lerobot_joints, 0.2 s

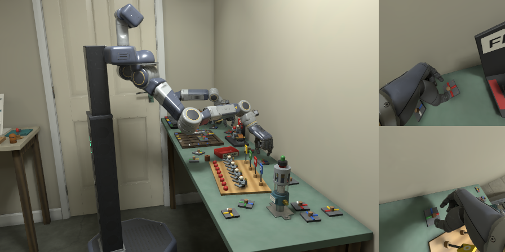R joints 51 54 -69 65 14 -77 71, 583 -452 56, 0 0 -100, 49 -87 0, 20, tips 14 22 125, 15 71 126, 6 44 74, -10 40 66, -21 39 60. L joints 0 56 -40 41 10 -60 41, 706 87 59, 0 0 -100, -99 -16 0, 20, tips 15 -23 125, 15 -72 126, 6 -44 74, -10 -41 66, -21 -39 60. Torso joints 611. Base. Camera -291 -1614 566, 38 89 -25, 92 -39 -2
{"right_j1.pos": 51.1, "right_j2.pos": 53.8, "right_j3.pos": -68.6, "right_j4.pos": 64.7, "right_j5.pos": 13.9, "right_j6.pos": -76.8, "right_j7.pos": 70.8, "right_grip.pos": 21, "right_thumb_x.pos": 14.4, "right_thumb_y.pos": 22.3, "right_thumb_z.pos": 124.6, "right_index_x.pos": 15.1, "right_index_y.pos": 71.2, "right_index_z.pos": 125.9, "right_middle_x.pos": 6.5, "right_middle_y.pos": 43.5, "right_middle_z.pos": 73.9, "right_ring_x.pos": -9.7, "right_ring_y.pos": 39.9, "right_ring_z.pos": 65.8, "right_little_x.pos": -21.3, "right_little_y.pos": 38.9, "right_little_z.pos": 59.7, "left_j1.pos": -0.2, "left_j2.pos": 56.4, "left_j3.pos": -40.4, "left_j4.pos": 40.6, "left_j5.pos": 9.6, "left_j6.pos": -59.8, "left_j7.pos": 40.9, "left_grip.pos": 21, "left_thumb_x.pos": 14.8, "left_thumb_y.pos": -22.9, "left_thumb_z.pos": 124.7, "left_index_x.pos": 14.7, "left_index_y.pos": -71.7, "left_index_z.pos": 125.8, "left_middle_x.pos": 6.4, "left_middle_y.pos": -43.6, "left_middle_z.pos": 74.1, "left_ring_x.pos": -9.6, "left_ring_y.pos": -40.5, "left_ring_z.pos": 66.2, "left_little_x.pos": -21.2, "left_little_y.pos": -39.4, "left_little_z.pos": 59.6, "t1.pos": 611.2, "forward.pos": 0.0, "left.pos": 0.0, "turn_left.pos": 0.0}

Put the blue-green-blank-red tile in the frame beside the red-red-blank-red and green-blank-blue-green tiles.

{"right_j1.pos": 50.7, "right_j2.pos": 52.8, "right_j3.pos": -68.8, "right_j4.pos": 63.4, "right_j5.pos": 13.0, "right_j6.pos": -75.3, "right_j7.pos": 71.3, "right_grip.pos": 12, "right_thumb_x.pos": 15.4, "right_thumb_y.pos": 28.3, "right_thumb_z.pos": 124.6, "right_index_x.pos": 15.1, "right_index_y.pos": 64.2, "right_index_z.pos": 125.9, "right_middle_x.pos": 6.4, "right_middle_y.pos": 43.5, "right_middle_z.pos": 74.0, "right_ring_x.pos": -9.8, "right_ring_y.pos": 39.9, "right_ring_z.pos": 65.2, "right_little_x.pos": -20.6, "right_little_y.pos": 39.0, "right_little_z.pos": 59.1, "left_j1.pos": -0.5, "left_j2.pos": 55.7, "left_j3.pos": -40.4, "left_j4.pos": 39.1, "left_j5.pos": 9.1, "left_j6.pos": -57.8, "left_j7.pos": 41.3, "left_grip.pos": 12, "left_thumb_x.pos": 14.8, "left_thumb_y.pos": -28.9, "left_thumb_z.pos": 124.7, "left_index_x.pos": 14.7, "left_index_y.pos": -64.7, "left_index_z.pos": 125.8, "left_middle_x.pos": 6.3, "left_middle_y.pos": -44.0, "left_middle_z.pos": 73.5, "left_ring_x.pos": -9.7, "left_ring_y.pos": -40.5, "left_ring_z.pos": 65.8, "left_little_x.pos": -20.9, "left_little_y.pos": -39.5, "left_little_z.pos": 59.3, "t1.pos": 611.2, "forward.pos": 0.0, "left.pos": 0.0, "turn_left.pos": 0.0}
